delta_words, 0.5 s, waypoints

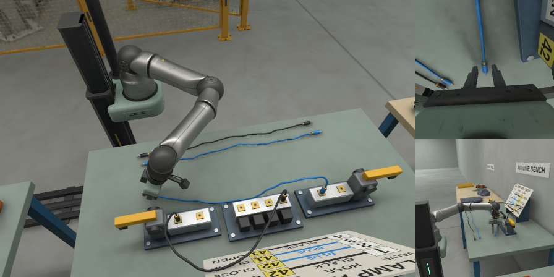R -220 789 430, -34 94 7, -19 0 -98, 31. Base. Camera 821, -3 76 64, 100 3 0

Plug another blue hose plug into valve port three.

R left 6 down 16 away 2 ccw 1 B499500500
